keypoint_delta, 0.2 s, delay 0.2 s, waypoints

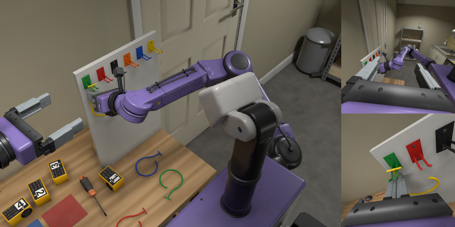R -258 689 748, -74 33 59, 67 29 68, 5. L -237 479 466, 62 11 78, 77 10 -62, 94. Camera 1126, -1 72 69, 100 1 0

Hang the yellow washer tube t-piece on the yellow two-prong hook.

R510495490503501503497499497 L501500501499500499499500499
